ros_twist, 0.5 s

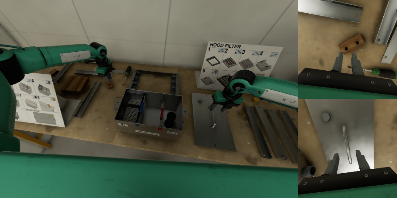R 475 -342 99, 0 -1 -100, -10 -99 1, 45. L 700 306 74, 0 0 -100, 99 -12 0, 23. Base. Head 3 53. Camera 130 3 635, 59 3 -80, 5 -100 0

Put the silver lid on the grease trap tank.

right_twist: {linear: {x: 0.000, y: -0.001, z: -0.099}, angular: {x: 0.01, y: -0.01, z: -0.01}}
right_gripper: {position: 0.045}
left_twist: {linear: {x: 0.000, y: 0.000, z: 0.000}, angular: {x: 0.00, y: 0.00, z: 0.00}}
left_gripper: {position: 0.033}
cmd_vel: {linear: {x: 0.000, y: 0.000}, angular: {z: 0.000}}
head: {pan: 0.00, tilt: 0.00}
